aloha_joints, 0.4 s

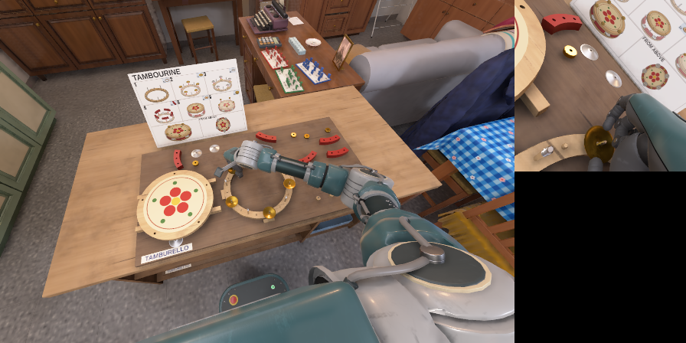R joints 40 33 -64 95 27 -57 40, 553 -43 28, -1 0 -100, 94 34 0, 23, tips 16 20 106, 17 73 107, 7 44 67, -10 41 60, -21 40 54. Torso joints 772. Base. Camera 120 -22 680, 52 -14 -84, -27 -96 0
[0.692, 0.581, -1.120, 1.658, 0.464, -1.001, 0.702, 0.24, 0.016, 0.020, 0.106, 0.017, 0.073, 0.107, 0.007, 0.044, 0.067, -0.010, 0.041, 0.060, -0.021, 0.040, 0.054, 0.772, 0.000, 0.000, 0.000]

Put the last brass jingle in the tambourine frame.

[0.697, 0.586, -1.116, 1.676, 0.470, -1.017, 0.703, 0.31, 0.016, 0.016, 0.106, 0.016, 0.078, 0.107, 0.007, 0.044, 0.070, -0.010, 0.041, 0.062, -0.021, 0.040, 0.056, 0.772, 0.000, 0.000, 0.000]
